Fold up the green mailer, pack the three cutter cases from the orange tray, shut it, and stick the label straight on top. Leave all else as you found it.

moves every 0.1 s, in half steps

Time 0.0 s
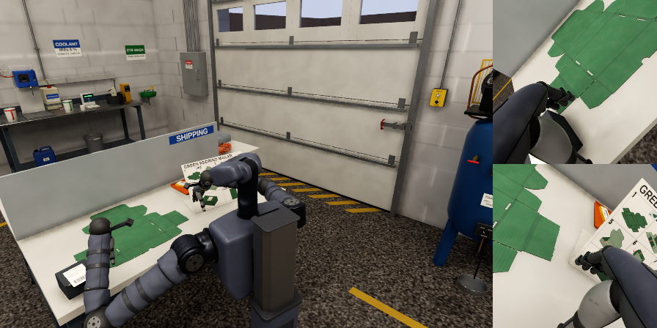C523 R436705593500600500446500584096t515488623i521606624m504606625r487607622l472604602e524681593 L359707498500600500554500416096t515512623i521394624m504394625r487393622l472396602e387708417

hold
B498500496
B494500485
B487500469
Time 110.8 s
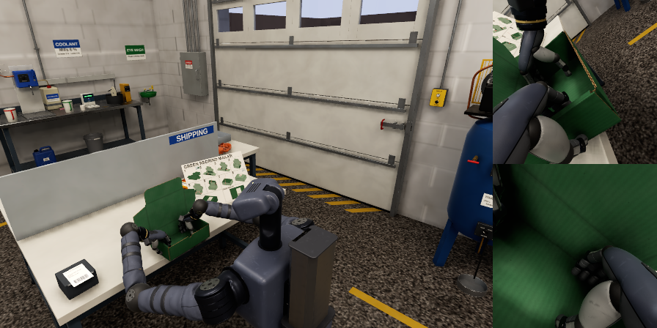C523 R421738574499600500423499564060t515509624i521584625m504584625r487585621l473586609e517711568 L400735538511598513436517425022t515469623i521432625m504432626r488432621l472434609e406714447

L492500495511500489500t501486496i500513496m500508497r500502500
L492500495506500492500t502485495i500514496m500509497
R502524500 Lt502484495i500515496r500503499l501503499
L496500500496498504500t502483495m501509497
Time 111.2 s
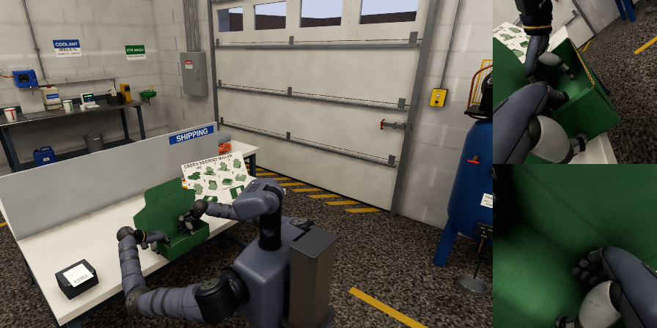C523 R420738574499600500423499564060t515509624i521584625m504584625r487585621l473586609e518711568 L400735537516597518436525427020t515468623i521433625m503432626r487432621l472434610e406716446

Rt502500501 L496502500492498507500
Rm499504501 L496504502489500509500t502481493i499516495m501509497l500502500
L498506502487500511500t502480493
L498508502485498511500t502479492i499517495m500510497
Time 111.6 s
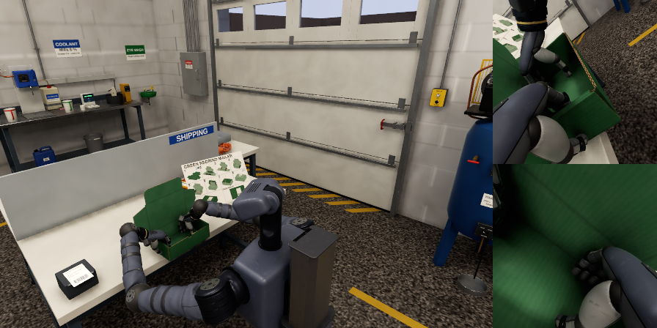C523 R421738574499600500423499564060t515509625i521584625m504584626r487585621l473586609e517711568 L400735537511599513435517426020t515468623i521433625m504433625r487433621l473435609e406714448

Rt501499500 L496512502485498509500t502477491i499517494m500510496l500502500e496482506
L496516502487500509500
L496518500489500509500t503474489i499517494
L494520500492500505500
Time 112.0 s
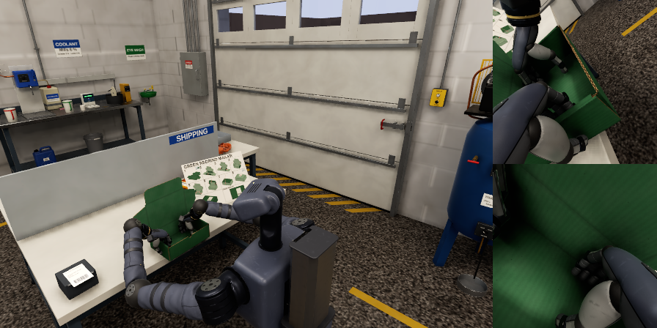C523 R421738574499600500423499564059t515510624i521584625m504585625r487585621l473586609e517712568 L400735538503600505434506425019t515469624i521435625m504434624r487434620l472437609e405711449

Lt503472488i500518494l500502500
Rt501498500 L494518498494498502500
Lt503470487i499519494m500510497
Lt504469486r500502500l500501500
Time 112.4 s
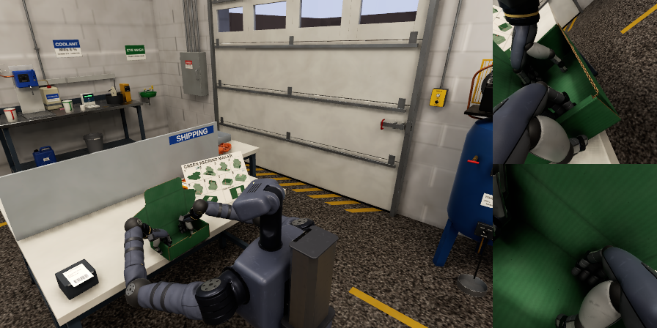C523 R421738574499600500423499564060t515510624i521584625m504585625r487585621l473586609e517712568 L400735538503600504435505424019t515469624i521435625m504434624r487434620l472438609e405710450

L496516502494500504500t504468485i499520493
Rt501498500 L499510508490500507500
Rm499502501 L501508508t504466484i500521493m501511497r500502500
L498506504500498496500t504464482m501510497
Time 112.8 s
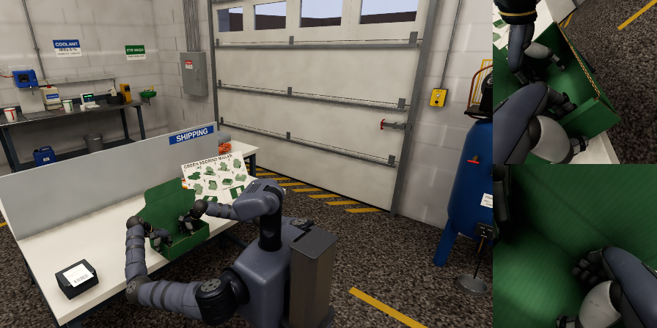C523 R421738574499600500423499564060t515509624i521584625m504585625r487585621l473586609e517712568 L400734538500600501434501424019t515470624i521436624m504436624r487435621l472438609e406709451

Rt502498501 L494504498509500489500t505462481r500502500l500499500
Rt502498501m500503501 L492504495515500487500t505461480
L494502498515500487500t505460479i498522491m500512496r500503500l500503499
L496500498513500489500
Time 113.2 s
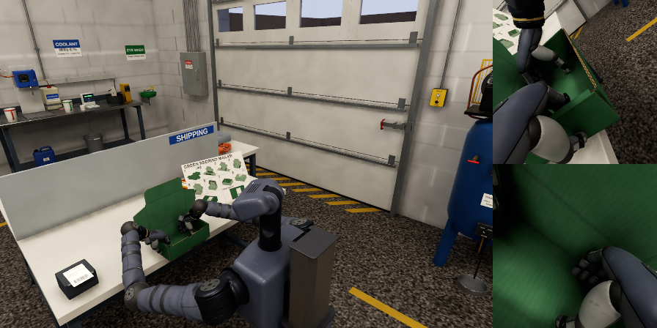C523 R420738574499600500423500564060t515509625i521584625m504584625r487585621l473586609e517711568 L399735537509599511435514425010t515464622i521440624m504439624r487437621l472438609e405713447

L496500500513500489500t505464481i499521492m500510497r501504499
L498496502513500489500t505467482i500519493m501508498r501504499
Rt503498500
hold
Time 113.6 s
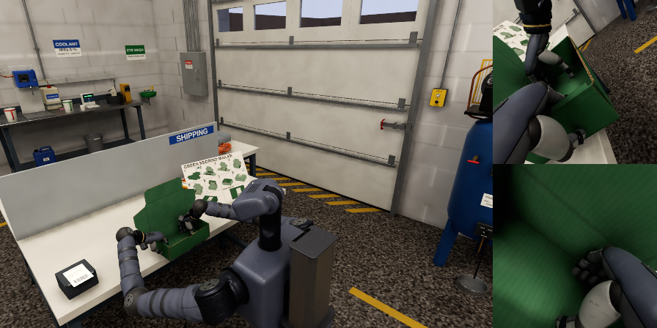C523 R420738574499600500423500564060t514509625i521584625m504584625r487585621l473586609e517711568 L399735536516597518437524426003t516461622i523443624m504443624r488441620l472439609e406716445

Rm500504501 L502498504498500504500
Rt503499500 L502500506494500508500
L502502506489500509500
L503504508487500509500
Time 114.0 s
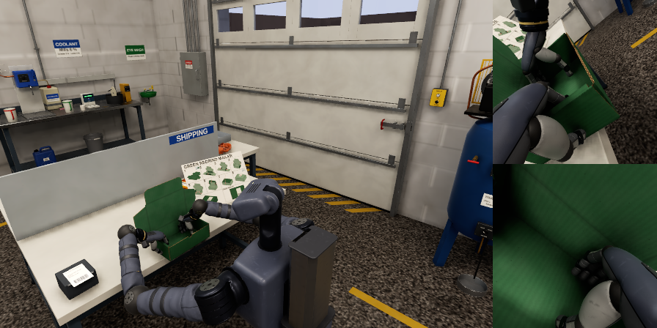C523 R421738574499600500423500564060t515509624i521584625m504584625r487585621l473586609e517711568 L399735537512598514436518426003t516461622i523444624m505443624r488441620l473440609e405714446

L503506508487500511500
L504508506487500511500
Rm501504502 L504512506487500509500
Rt504499501 L502514506490500507500
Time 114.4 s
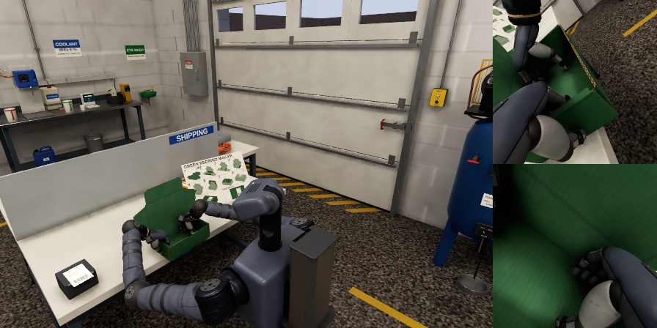C523 R421738574499600500423499564060t515509624i521584625m504585625r487585621l473586609e517711568 L399735537504600505435507424003t516462622i523444624m505443624r488442620l473441609e405711449

L502516506
L502516504496500502500t504466481i497519491
Rt503498500m500503501
hold
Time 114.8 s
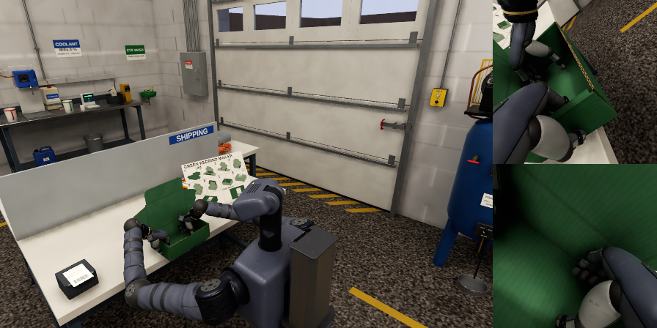C523 R421738574499600500423499564060t515510625i521584625m504585626r487585621l473586609e517712568 L399735537502600503435504424003t515462622i519444624m505443624r488442620l472441608e405711449

hold
L500512506t502481492i502510496m500504498
L500510506t501500500i501500500m500501500
Rt503498500m499503501 L500506506t500501500i500499500m500499500r500498500l500498500
L498500506t500502500i499497500m500497500r500497500l500497500
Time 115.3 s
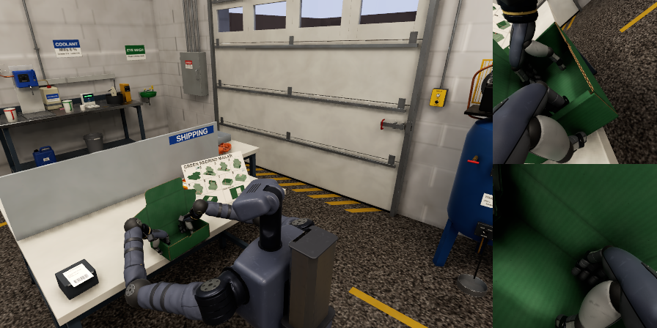C523 R421738574499600500423499564060t515509624i521584625m504584625r487585621l473586609e517712568 L399735537502600503435503424008t515465623i519443624m505442624r488441620l473440608e405711450

L494472508496500502500t500502499i499496500m500495500r500495500l500495500
Rm499503501 L491438511494500506500t500506500i500492501m500493501r500493501l500492500
L487420511492500505500t500508501i501493501m500494501
L486424507494500506500i502495501m500495501r499496501l500495501
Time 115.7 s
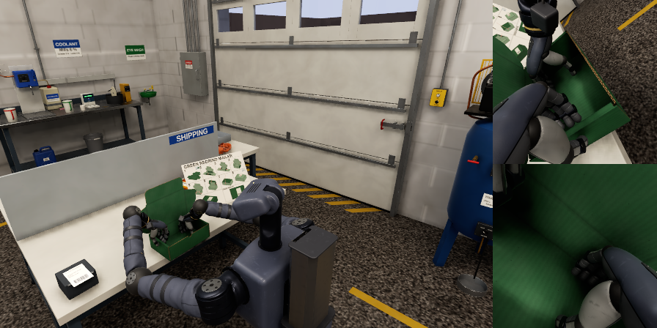C523 R421738574499600500423499564060t515509624i521584625m504584625r487585621l473586609e517712568 L398721539499600498435498424022t515472623i519435625m504435625r488434621l473432609e405702455

L478450493498500502500t500503501
L473480478502500496500i501499500
Rt503499500 L479506483
L490522495
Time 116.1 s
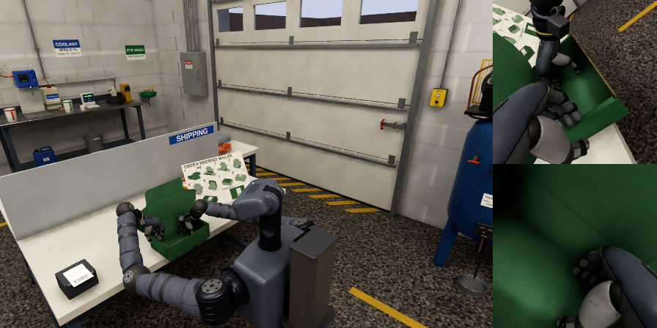C523 R421738574499600500423499564060t515509624i521584625m504584625r487585621l473586609e517712568 L394717535500600499435499424025t515474624i520433625m504433625r487433621l473430609e404698454

R502524500498502498500m500504500 L500526504
Rm500504501 L500526502500500500500
Rt504499501 L496534500i501497501e499514490
L496542500m499498501e499514492
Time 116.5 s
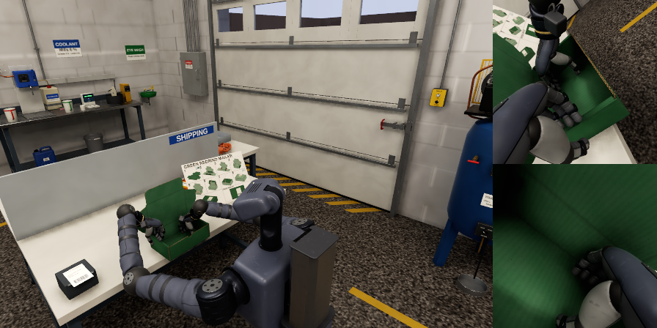C523 R421738574499600500423499564059t515510624i521584625m504586625r487585621l473586609e517712568 L394719536500600502435501424023t515474624i520436624m505435624r487433621l473430610e404700453

L494544500i501495502m499497501e498512494
Rm499501501 Li501494503m499496502e500514496
Rt504497500 Li502492503m499495502
Rt504496500 Li502492503
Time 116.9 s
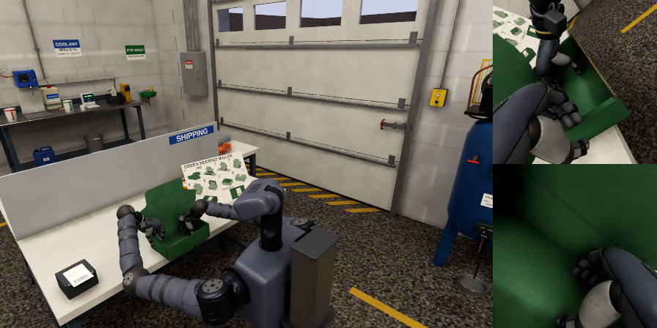C523 R421738574499600500423499564059t515511624i521584625m504586625r487585621l473586609e517712568 L394719536501600502435502424023t515474624i521437624m504435624r487433621l473430610e404700452

Li502491503m500494502
Rm499500500 L494536498t500505500i502485503m500489502r500494501l500495500
Rt502497500 L492512495492492501500t500513500i502474502m500481502r500487501l500487500
L493482492494486502500t500516500i502468500m500477501r500486500l500485500
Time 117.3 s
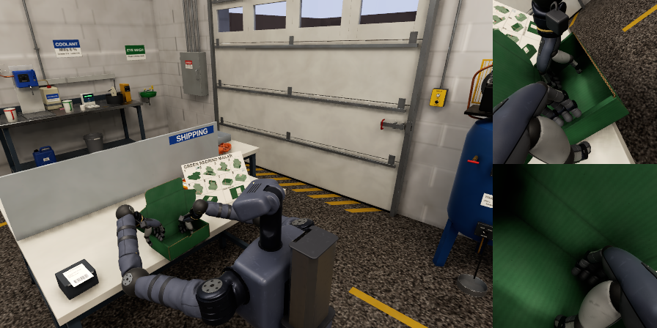C523 R421738574499600500423499564062t516508624i521584625m503585625r487585621l473586609e517712568 L393719534501600500438501422047t515482624i522419626m504421626r487424622l473421610e403700452

R500524502t502499500m500500501 L495452492496484502500i501476499m500480500r500489500
Rt502500501 L497434492498482502500i499500499m500496499l500495499
Rt501501501i500501501 L496458496i498509500m500504499r500497500
Li499509501m500507500
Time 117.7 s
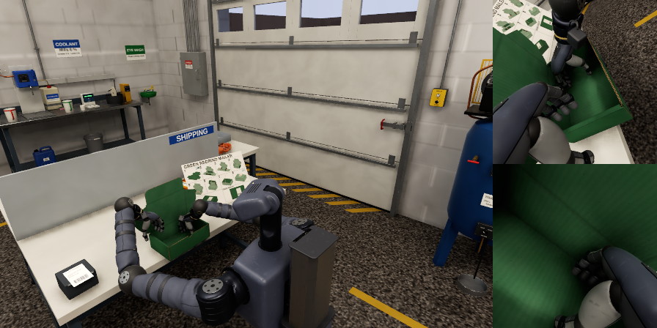C523 R421738574499600500424500564062t516508625i521585625m504585625r487585621l473586609e517712568 L393708533500600499446499416063t515491624i521413625m504413625r487415622l473413609e402695450

Rt500501500
Rt499504500i500497500m500499501 Li500502500
Rt500512499i500494499m500497500
Rt500520498i500490499m500495499
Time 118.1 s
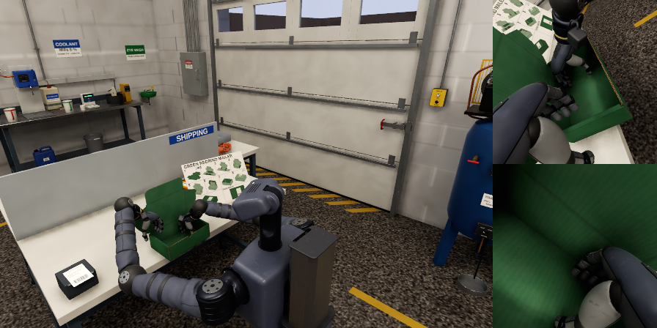C523 R421738574499600500424499565060t516508625i521582625m504584625r487585621l473586609e517712568 L393708533500600499446499416060t515491624i521416625m504416625r487415622l473413609e402695450

R500522498t500519498 L497496490502494498500
R498514494500496498500t500513499i500499500m500497500 L492484467506482496500
R497508490500494498500t500504500i500502501m500501501 L487478449508476497500
R497502486500494498500t500496501i501503501m500502501 L488474441508474495500
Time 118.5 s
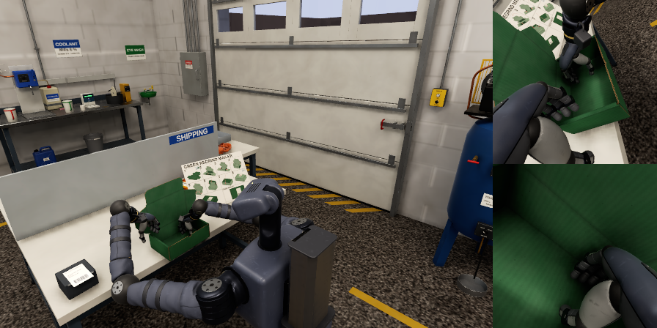C523 R420738573500600500422500563042t516522623i520578625m504580625r487585621l473586609e517712567 L392705527501600503455503411060t515491624i521416625m504416625r487415622l473413609e399698441

R495496482500492498500t500493501i501504501m500502501 L490474443508476495500
R489492477500492500500t499489500i501506500m500503500 L491474449508478497500
R478490469500490500500 L494482464506484496500
R480494475500492500500 L499492484502492498500
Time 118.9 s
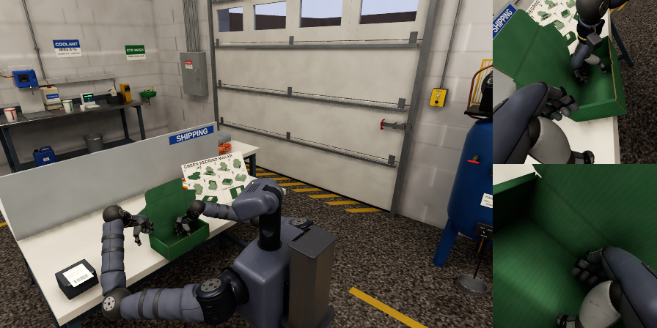C523 R417736567500600500418500557059t515510624i521584626m504584625r487585621l473586609e514711566 L390699515503599510471510405060t515491624i521416625m504416625r487415622l473413609e397701429

Rt500498500
hold
Ri500499500
hold
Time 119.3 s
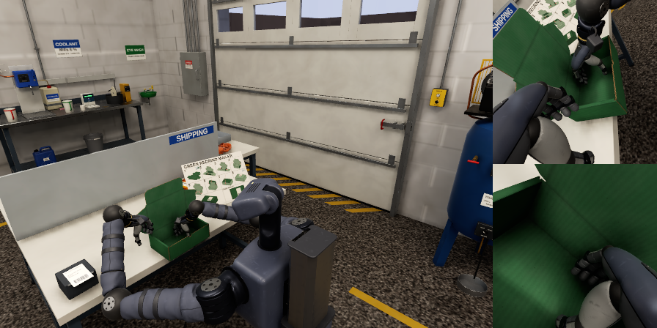C523 R417736567500600500418500557060t515509624i521584625m504584625r487585621l473586609e513711566 L390699516503599509471510405060t515491624i521416625m504416625r487415622l473413609e397700428

hold
R487500487500496500500 L500498500
R470498472500490500500 L500496498502500500500
R463498480502490500500 L509492491504494500500
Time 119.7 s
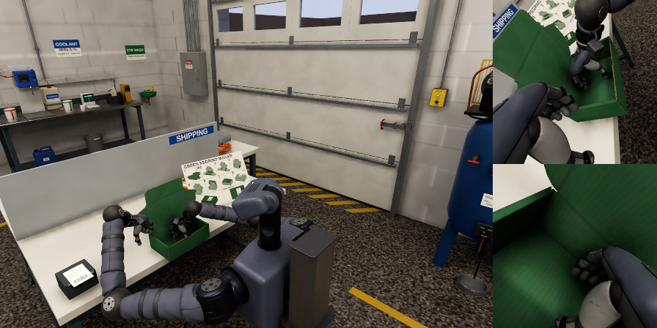C523 R412736563500600500415500553060t515509624i521584626m504584625r487585621l473586609e511710564 L390699515503599510472511405060t515491624i521416625m504416625r487415622l473413609e397700428

R468500502 L519488479504488500500
R477500517 L530480472506484500500
R481498519 L538474466508480499500
R479498519 L540474465508478499500
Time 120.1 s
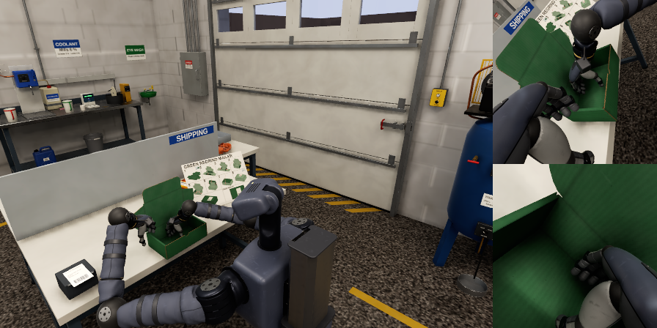C523 R407736567500600500415500552060t515509624i521584626m504584625r487585621l473586609e506708561 L397694509501599516485516402060t515491624i521416625m504416625r487415622l473413609e396702420

R479500517 L540474463508478499500
R479500519 L540474463508480499500
R479500519 L540472465510480499500
R479500519m501501500 L540472465508478499500
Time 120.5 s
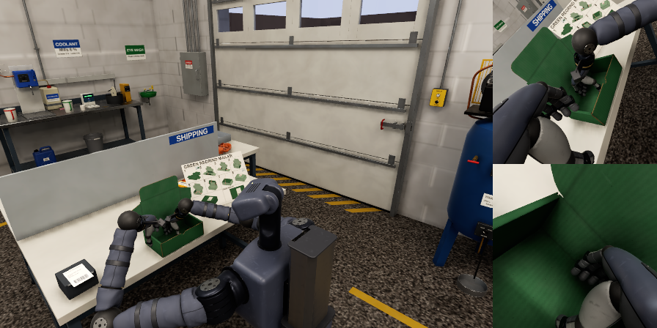C523 R402736571500600500415500552060t515509624i521584626m504584625r487585621l473586609e502706559 L406688501499597523501523403060t515491624i521416625m504416625r487415622l473413609e397701411

R481500519 L540474463508478499500
R485500511 L528482474506486498500
R494500506 L511494491502494498500
L502500500
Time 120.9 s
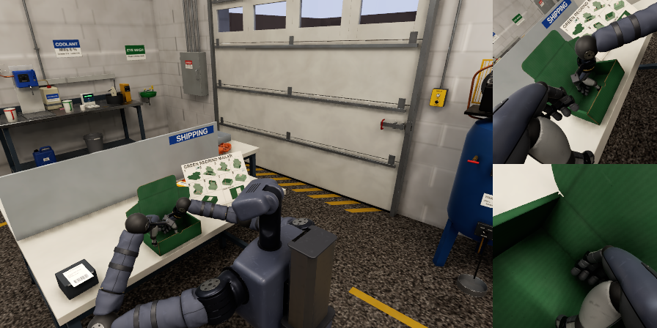C523 R399736573500600500415500552060t515509624i521584626m505585625r487585621l473586609e499704557 L410685497497596526511526404060t515491624i521416625m504416625r487415622l473413609e397700406

Rm499500500
hold
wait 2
L502498498
hold
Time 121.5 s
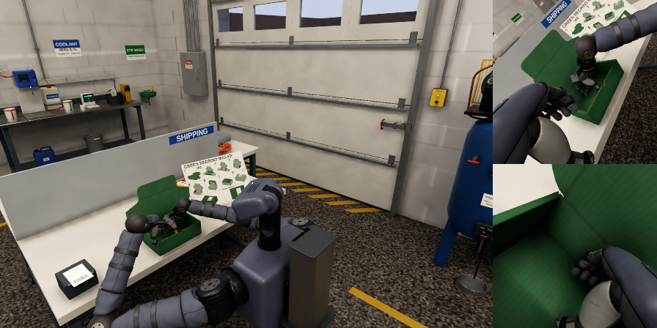C523 R399736573500600500415500552060t515509624i521584626m504585625r487585621l473586609e499704557 L411685497498597526510526404060t515491624i521416625m504416625r487415622l473413609e397700406

hold
hold
R504492498i500501500r500501500l500501500
R518456497t500497500i500503500m500503500r500503500l500502500
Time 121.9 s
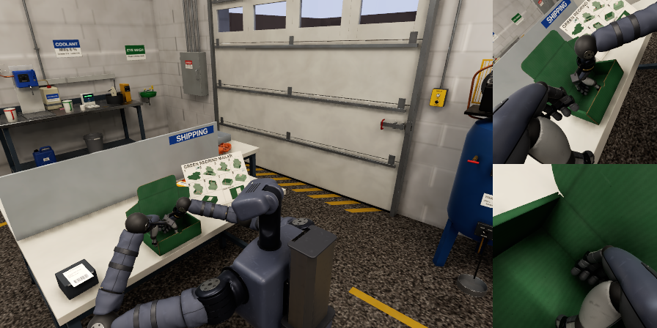C523 R400735572500600500415500552061t515509624i521584626m504585625r487585621l473587609e500704557 L411685497498597526510526404060t515491624i521416625m504416625r487415622l473413609e397700406

R534418498498498500500
R542400505498494500500l500502500e524458532
R546400509500492500500e528456532
R560416504502488504500
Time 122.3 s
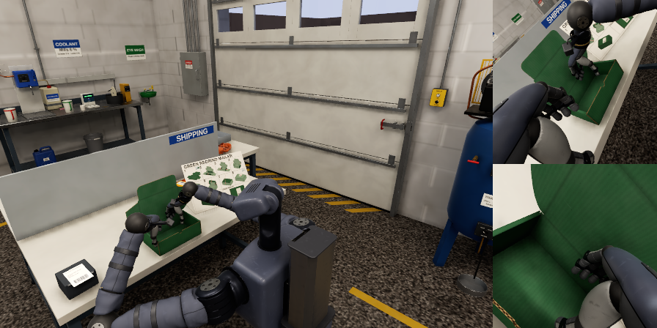C523 R410713573499600501412499548066t515506624i521587626m504587625r487587621l473588609e505697564 L411685497498597526510526404060t515491624i521416625m504416625r487415622l473413609e397700406

R577436493502484506500
R593452486501482508500
R601456482501480510500
R603460483503480510500
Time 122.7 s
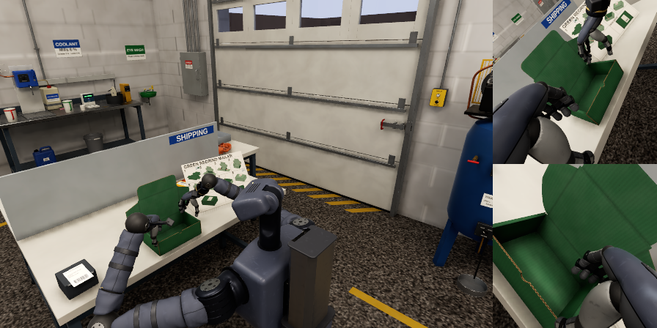C523 R427704571492600502408492537066t515506624i521587626m504587625r487587621l473588610e521699573 L411685497498597526510526404060t515491624i521416625m504416625r487415622l473413609e397700406

R601460480503480510500
R601462480501480510500
R603460481501480510500e593500522
R603460481501480510500
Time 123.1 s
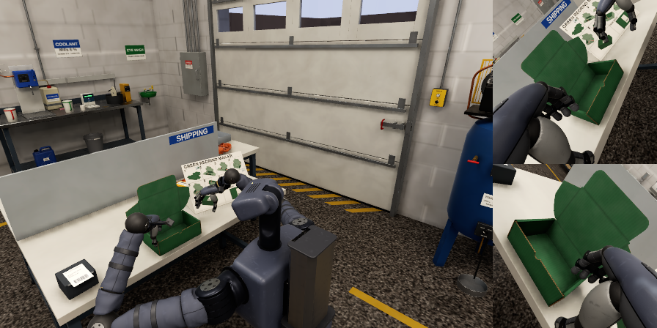C523 R452693566482598503404482521066t515506624i521587626m504587625r487587621l473588610e541700579 L411685497498597526510526404060t515491624i521416625m504416625r487415622l473413609e397700406

R603460481501480510500
R601460480501480510500
R593462482501482510500
R559478490502488506500
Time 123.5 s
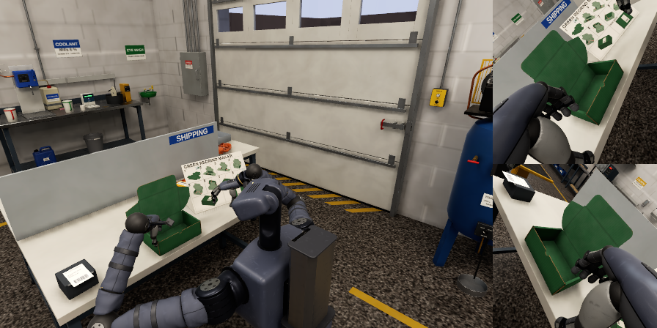C523 R473685562474596503404474508066t515506624i521587626m504587625r487587621l473588610e561700580 L411685497498597526510526404060t515491624i521416625m504416625r487415622l473413609e397700406

R520494497
R498500500
hold
hold
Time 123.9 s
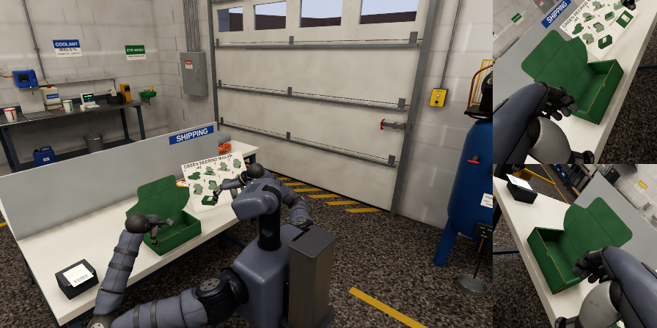C523 R473685562474597502404474507066t515506624i521587626m504587625r487587621l473588610e563700580 L411685497498597526510526404060t515491624i521416625m504416625r487415622l473413609e397700406

L502498500
R500496500 L500494500
R500482500e500484500 L500484500e500480498
R500466500e500466500 L500468500e500464498
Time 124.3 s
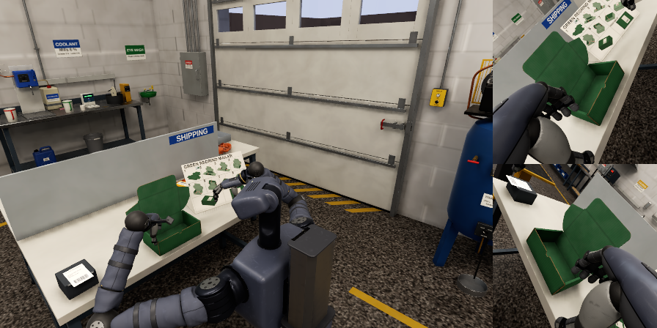C523 R473683562474597502404474507066t515506624i521587626m504587625r487587621l473588610e563698580 L411683497498597526510526404060t515491624i521416625m504416625r487415622l473413609e397698406

R502452498e498456500 L502452498e500456502
R502448498e494452502 L502446498e498452506
R500458500e498460502 L500456500e500460504
R498466502e500466500 L498466502e500466500
